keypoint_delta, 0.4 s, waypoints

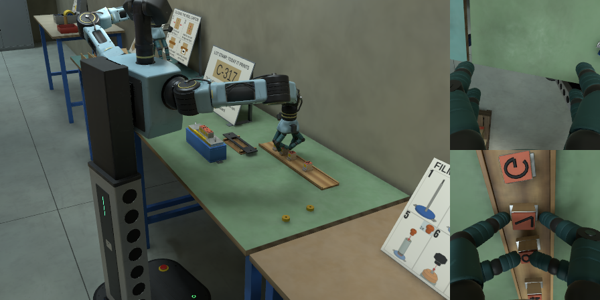R 250 787 1682, 0 100 0, 93 0 36, 32, tips 19 -24 131, 19 24 131, -19 13 105, -19 -13 105. L -314 512 2119, 0 100 0, 63 0 -77, 112, tips 19 66 131, 19 -66 131, -19 -66 131, -19 66 131. Base. Camera 826, 0 42 91, 100 0 0

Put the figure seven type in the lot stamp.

R500501500512500504490500496t500506500i500494500m500500500r500500500 L500500500 B500500500
